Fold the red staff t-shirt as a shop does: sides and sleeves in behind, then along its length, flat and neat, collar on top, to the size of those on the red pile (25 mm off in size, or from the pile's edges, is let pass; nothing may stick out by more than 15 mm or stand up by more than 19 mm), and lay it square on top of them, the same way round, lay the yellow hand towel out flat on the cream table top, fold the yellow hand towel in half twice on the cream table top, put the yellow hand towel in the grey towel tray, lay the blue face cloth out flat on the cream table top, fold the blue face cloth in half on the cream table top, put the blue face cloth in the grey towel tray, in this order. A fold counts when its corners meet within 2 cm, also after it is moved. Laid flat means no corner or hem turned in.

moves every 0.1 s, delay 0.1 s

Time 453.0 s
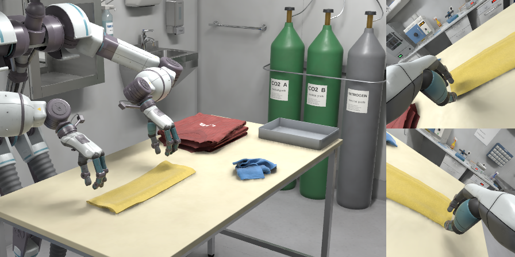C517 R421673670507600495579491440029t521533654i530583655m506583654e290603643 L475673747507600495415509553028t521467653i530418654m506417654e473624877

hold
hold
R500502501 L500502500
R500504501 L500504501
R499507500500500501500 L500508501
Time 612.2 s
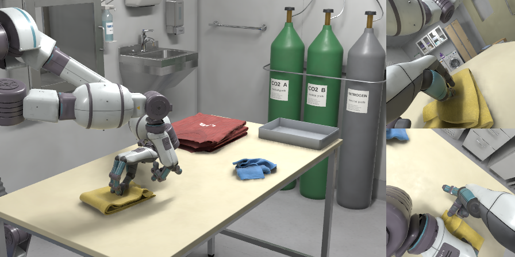C517 R469671679453582533566558452000t581608604i524569656m508554593e367598639 L442681672468585458552553567004t521454653i530430654m506429655e428640809

R496498496t458448495i495497498
R497498496t458448495i495497498
R497498496t459450496i495497498
R496499496t460450496i495497498 Lt501502500
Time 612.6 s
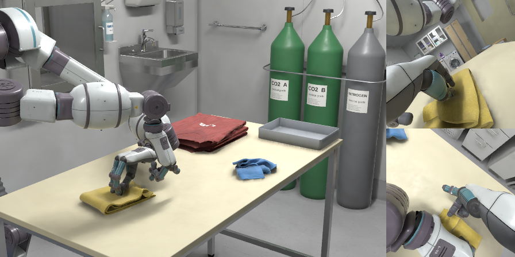C517 R467670678453582533566558452000t581608604i524568656m508554593e365598636 L442681672468585458552553567004t521454653i530430654m506429655e428640809

R496499496t460450496i495497498
R496499496t458448495
R496499496t458448495
R496499496t459450496
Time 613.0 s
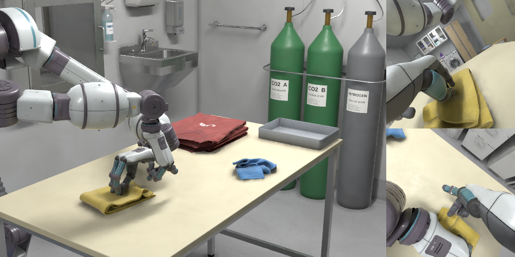C517 R466669676453582533566558452000t581608604i524568656m508554593e364598634 L442681672468585458552553567004t521454653i530430654m506429655e428640809

R496499496t460450496 Lt501502501
R496500496t460450496
R496501496t458448495
R496501496t459449496
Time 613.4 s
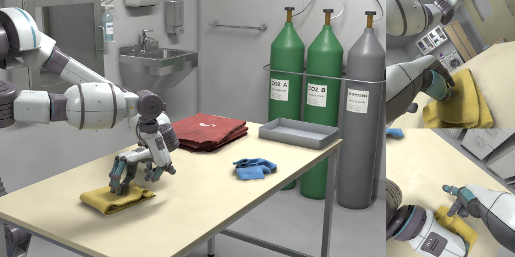C517 R464669674453582534566558452000t581608604i524568656m508554593e362598632 L442681672468585458552553567004t521454653i530430654m506429655e428640809

R497500496t459450496
R497500495t460450496e497497495
R496500495t459450496e496497494
R496500495t458448495e496499495
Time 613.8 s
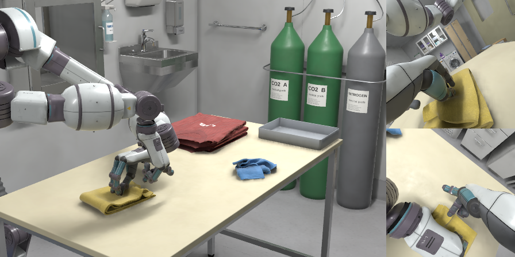C517 R462669672453582534566558452000t581608604i524568656m508554593e361598630 L442681672468585458552553567004t521454653i530430654m506429655e428641809

R496501496t458448495i495496498e496500496
R496501496t459449495
R496501496t459450496
R497501496t460450496
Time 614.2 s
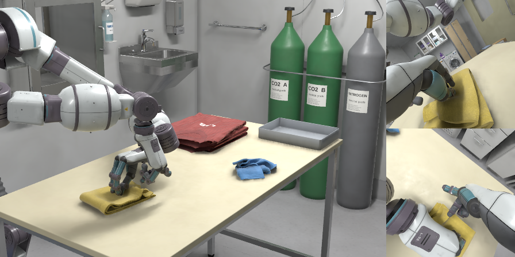C517 R460669671453582533566558452000t581608604i524568656m508554593e359598628 L442681672468585458552553567004t521454653i530430654m506429655e428640809

R497501496t460450496
R496501496t458448495
R496501496t458448495
R496502496t459450496
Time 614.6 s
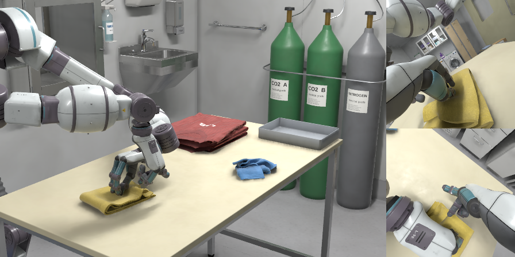C517 R459670669453582534566558452000t581608604i524568656m508554593e358598626 L442681672468585458552553567004t521454653i530430654m506429655e428640809

R496502496t460450496
R497502496t460450496
R499503498t458448495
R501505501t458448495
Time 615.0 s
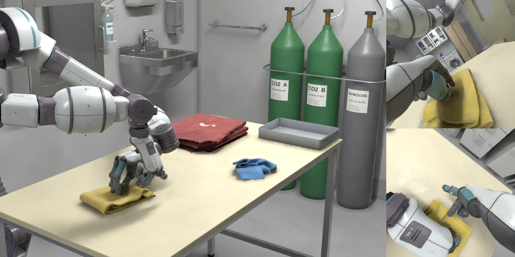C517 R457671667453582534566558452000t581608604i524568656m508554593e356599625 L442681672468585458552553567004t521454653i530430654m506429655e428640809

R502505502t459450496 Lt501501501
R502505502t460450496
R502505502t460450496
R501505503t458448495 Lt501502500
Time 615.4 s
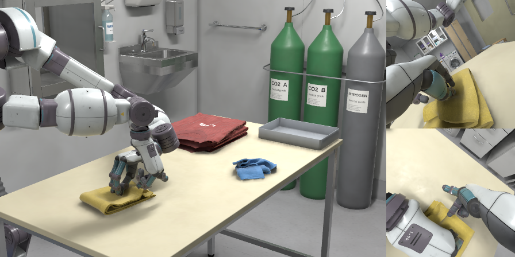C517 R458673668453582534566558452000t581608604i524568656m508554593e357600626 L442681672468585458552553567004t521454654i530430654m506429655e428640809

R502504503t456448495i496496498
R502504503t456450497
R502504503t454448496i497496498
R502505503t455450497i498496498
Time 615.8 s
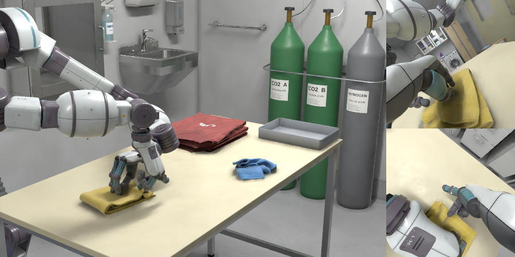C517 R459675669453582534566558453000t581607604i524567656m508554593e357601627 L442681672468585458552553567004t522454653i530430654m506429655e428640809

R503505503t454450494i499496498
R503505503t457452490
R502504503t460454491
R501505503t459453488i500495499
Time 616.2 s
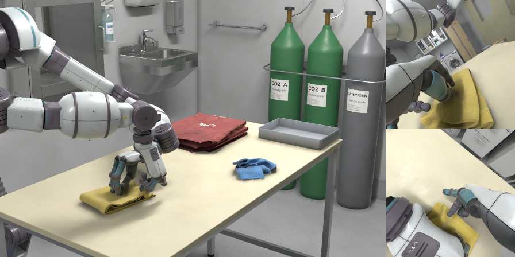C517 R460677671453582534566558453000t573604612i524567656m508554593e359602629 L442681672468585458552553567004t522454653i530430654m506429655e428640809

R502505503t459453488
R502505503t460454489i500495499
R502504503t460455490
R502505503t460454489i501494498
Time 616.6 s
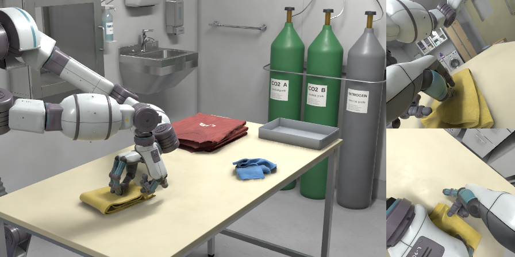C517 R461679672453582534566558452000t573604612i524569656m508554593e359603630 L442681672468585458552553567004t522454653i530430654m506429655e428640809

R502504502t457453489i501492498
R502504502t459454490i502490497
Rt460455489i502489497
Rt460455489i502489497
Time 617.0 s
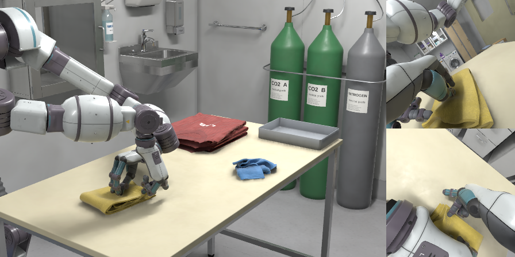C517 R461680673453582534566558453000t573603613i525566656m508554593e360604631 L442681672468585458552553567004t522454653i530430654m506429655e428640809

Rt458453488i502488496
Rt459455490i502488496
Rt459455489i502486495
Rt458453488i503485495
Rt457453489
R500498499t457453489i503486495
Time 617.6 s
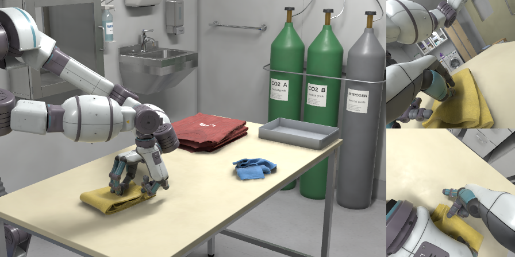C517 R461680673453582534566558452000t574603612i526561654m508554593e360604632 L442681672468585458552553567004t522454653i530430654m506429655e428640809

R501495497500501500500t459455490i502487495e500494498
R501493496t458453488i501490496 Lt500502501
R502492496t459455489i500496499
R502493496t459455490i500497499
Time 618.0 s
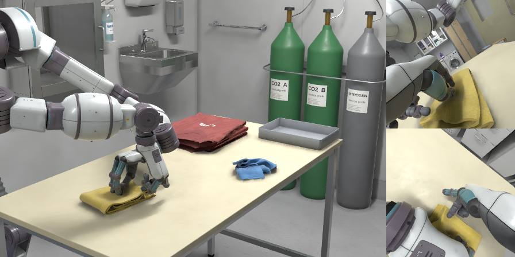C517 R462678672453582534566558452000t574603612i525562654m508554593e360602631 L442681672468585458552553567004t521454653i530430654m506429655e428640809

R504493496500500499500t459455489i500497499
R506494495t457453488i501495499
R509495494t459455490i501496499
R512495493t460455489i501496499 Lt500502500
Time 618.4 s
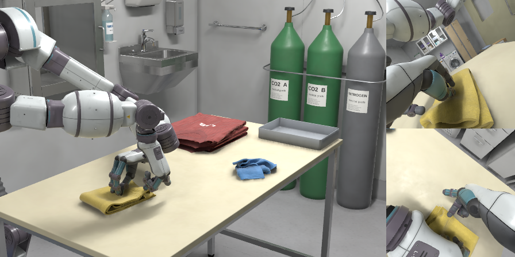C517 R464675670454582534566557452000t572603613i525566656m508554593e360601631 L442681672468585458552553567004t521454654i530430654m506429655e428640809

R512495493t460455489i500497499
R512495493t458453488
R511497494t460455490i500495499
R508498495t461455489
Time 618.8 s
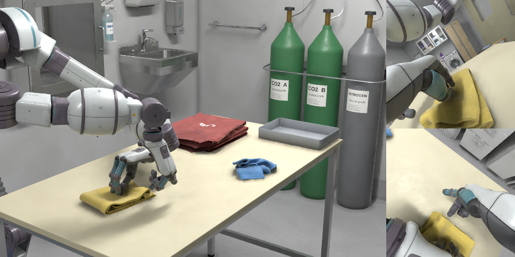C517 R469673666454582534566557452000t573603613i524568656m508554593e364599635 L442681672468585458552553567004t521454653i530430654m506429655e428640809

R505499498t460453488i499496499
R502499499t462454489i498496499 Lt501502500
Rt463454489
Rt461452488i497495498
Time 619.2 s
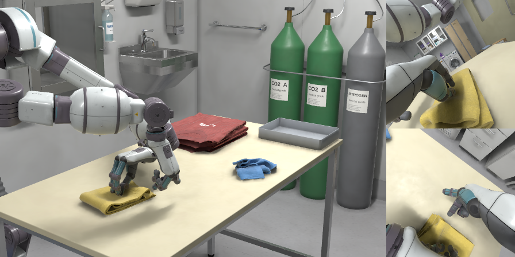C517 R471673666454582534566557452000t574604612i524569656m508554593e366599637 L442681672468585458552553567004t521454653i530430654m506429655e428640809

Rt462451488i496496498
R499502500t464453489
R499504501t463452491i495496498
R499505501t458448494 Lt500501501
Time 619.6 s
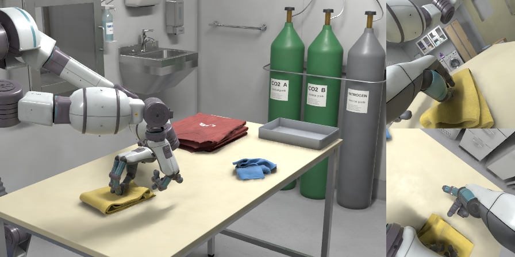C517 R471673666454582534567557452000t581607604i524567655m508554593e365599637 L442681672468585458552553567004t522454653i530430654m506429655e428640809

R498505501t457447495i495497499
R498505501500500501500t457446495
R498505501t459448496i496498499
R498505501t458447496i496499499
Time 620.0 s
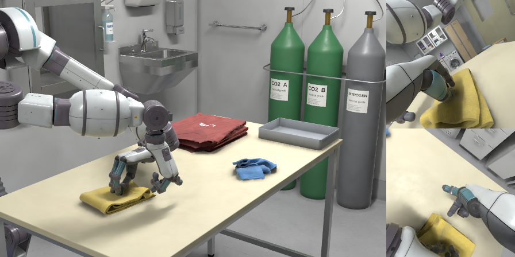C517 R470675666453582534566558452000t581607604i524569656m508554593e365600637 L442681672468585458552553567004t521454653i530430654m506429655e428640809

R498506501t456445494i496499499
R498506501500499500500t456445494i497498499e499499498
R498505502t457446495e499499498
R497504502t457446494
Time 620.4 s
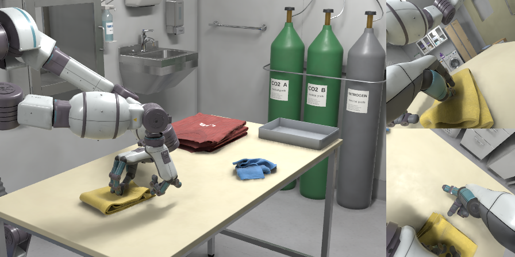C517 R469678667453582533566558452000t581608604i524570656m508554593e365601637 L442681672468585458552553567004t521454653i530430654m506429655e428640809

R497504502t457445494i498498499
R497504502t455444493
R496503503t454444493
R496503503t456445493
